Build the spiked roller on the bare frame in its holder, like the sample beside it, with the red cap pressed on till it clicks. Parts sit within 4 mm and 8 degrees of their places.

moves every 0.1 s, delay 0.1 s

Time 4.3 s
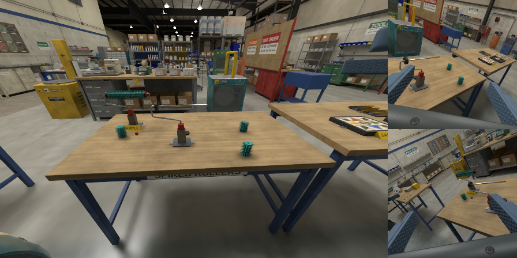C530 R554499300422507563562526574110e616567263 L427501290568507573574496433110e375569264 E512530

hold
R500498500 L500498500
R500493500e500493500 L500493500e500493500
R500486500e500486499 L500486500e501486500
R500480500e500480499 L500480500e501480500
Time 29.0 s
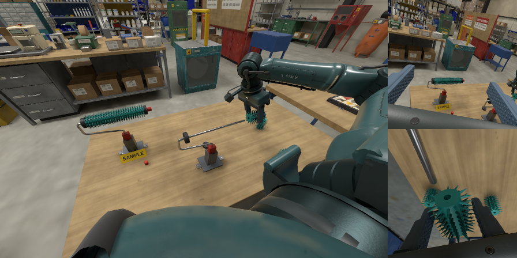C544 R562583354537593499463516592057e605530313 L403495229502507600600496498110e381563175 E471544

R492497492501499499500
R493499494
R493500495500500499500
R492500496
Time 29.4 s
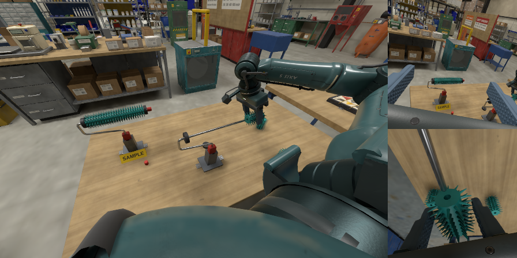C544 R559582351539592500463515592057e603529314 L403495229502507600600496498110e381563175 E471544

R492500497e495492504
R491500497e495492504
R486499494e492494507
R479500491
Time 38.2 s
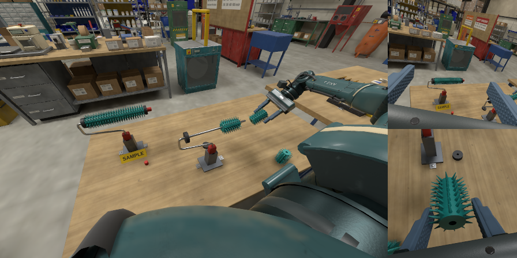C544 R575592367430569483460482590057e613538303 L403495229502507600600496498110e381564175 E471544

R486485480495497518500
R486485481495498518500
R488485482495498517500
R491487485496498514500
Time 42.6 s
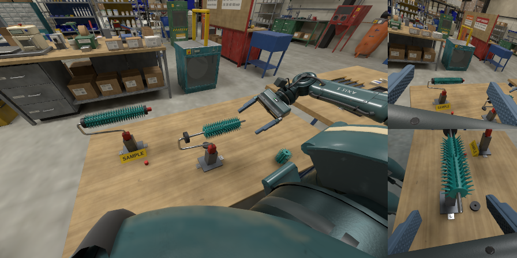C544 R554579344427565480456477587098e621538284 L403495229502507600600496498110e381564175 E471544

R530510495507499483500
R529512494507499483500
R529512494507499484500
R529513495507499484500e502500486
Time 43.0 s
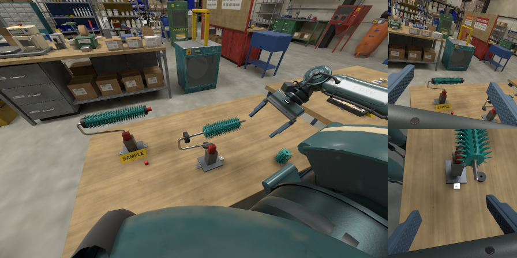C544 R566584341445583487450480584098e623537278 L403495229502507600600496498110e381564175 E471544

R529514495507498483500e503500485
R528515495507498483500e502499486
R527516496507499483500
R526516497507499483500
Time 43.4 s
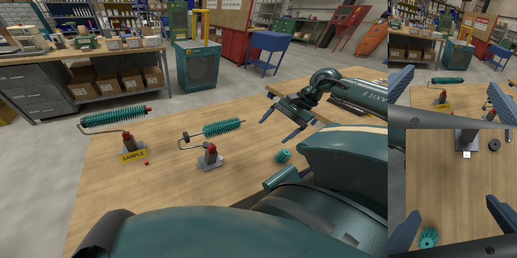C544 R579590340468595496443484581098e624537272 L403495229502507600600496498110e381563175 E471544

R526517496507499483500
R525517496507499483500
R525518496507499483500
R524520497507499484500e501497489
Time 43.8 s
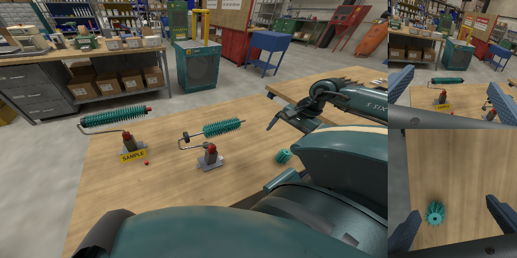C544 R590598338493600506439491578098e624534266 L403495229502507600600496498110e381563175 E471544

R523521497507499484500e500498493
R521521498507500483500
R520520498507500484500
R516516498506499487500
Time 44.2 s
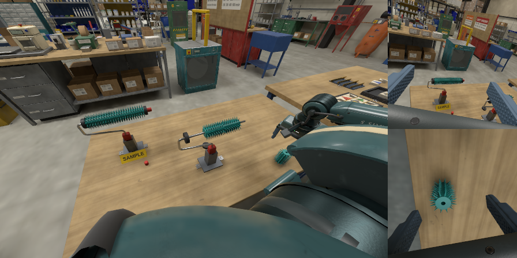C544 R599607337516597517436497577098e624532264 L403495229502507600600496498110e381564175 E471544

R511511498504499491500
R506506499502500495500
hold
hold
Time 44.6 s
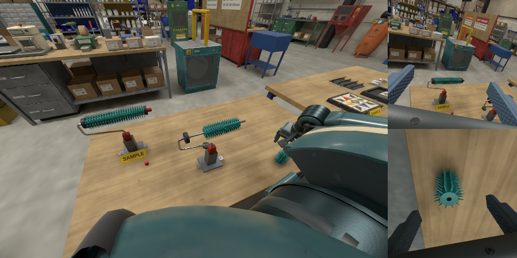C544 R602610337525595521436500577098e624531265 L403495229502507600600496498110e381564175 E471544

hold
R504512500500499500494
R507525501e500505506
R509530503500500500494
R508528505
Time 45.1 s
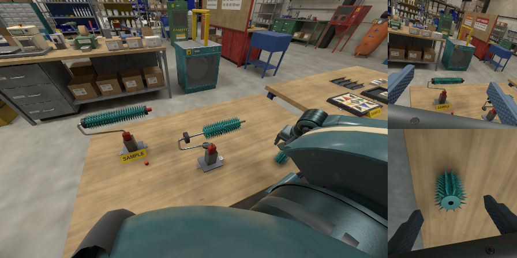C544 R604617337524595521435500576088e624533267 L403495229502507600600496498110e381564175 E471544

R506523504500500500494
R504517503
R503508502500500500494
hold
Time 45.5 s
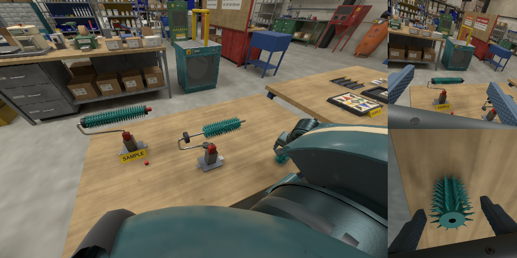C544 R606626339524595521435500576078e624533272 L403495229502507600600496498110e381564175 E471544

R500500500
R500500500500500500494
hold
R500500500500500500494
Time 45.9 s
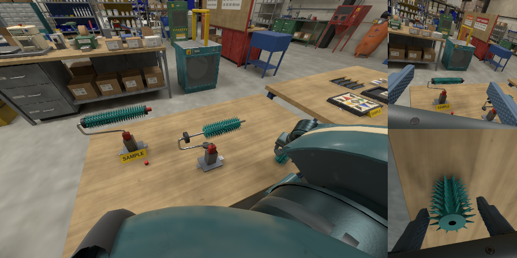C544 R607626339524595521435500576070e624533272 L403495229502507600600496498110e381564175 E471544

hold
R500500500500500500494
hold
R500500500500500500494
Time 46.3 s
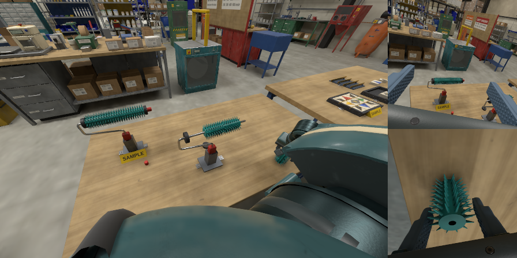C544 R607626339524595521435500576058e624533272 L403495229502507600600496498110e381564175 E471544

hold
hold
hold
R499492499498501504500
R497483499496501509500
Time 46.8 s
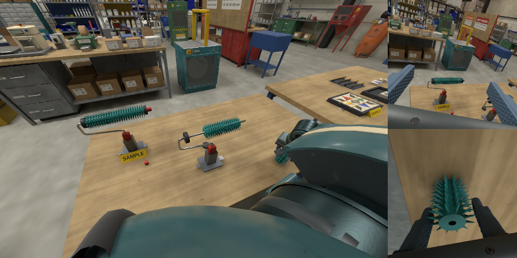C544 R606626339524595520435500576058e624533271 L403495229502507600600496498110e381564175 E471544

R495476500494501513500e502500484
R493473501493500516500
R490474502493500517500
R487476503492501517500
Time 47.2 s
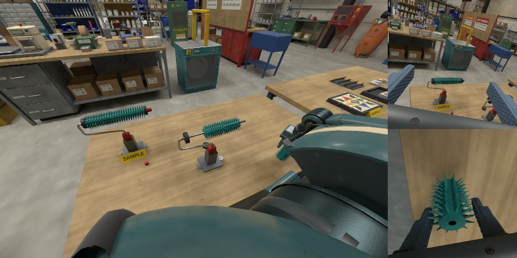C544 R604616339504599511437494577058e624533266 L403495229502507600600496498110e381564175 E471544

R485479505492501518500
R483483507492501518500
R482485508492501517500
R481486509492501517500e499509517
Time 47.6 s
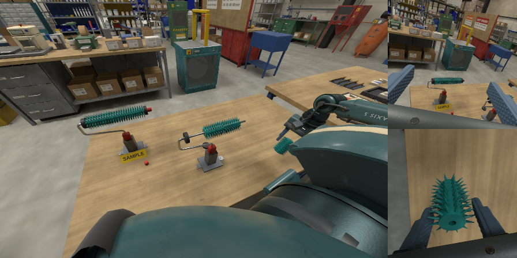C544 R597607341478598499441487579058e624535271 L403495229502507600600496498110e381564175 E471544

R481487509493500517500
R481487508493500517500
R481486508492501517500
R481486509492501518500
